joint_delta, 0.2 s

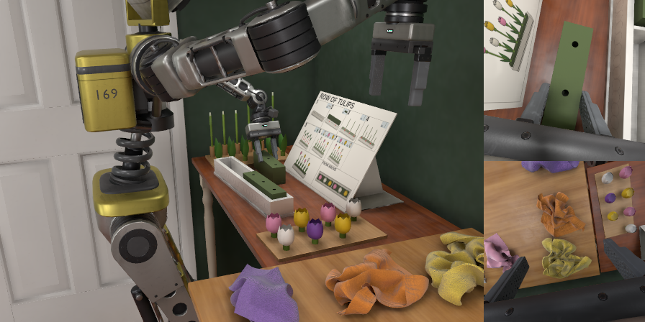R joints 119 65 -99 87 -77 113 -157, 418 -400 392, -8 0 -100, 0 100 0, 110. L joints 82 62 -118 79 -53 52 -93, 435 324 61, -1 -47 -88, -100 1 0, 44. Torso joints 445. Base. Camera -81 -1122 546, 27 91 -31, 96 -29 -4

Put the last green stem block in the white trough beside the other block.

R500501500501500500500500 L525516501524486516521490 B500500500
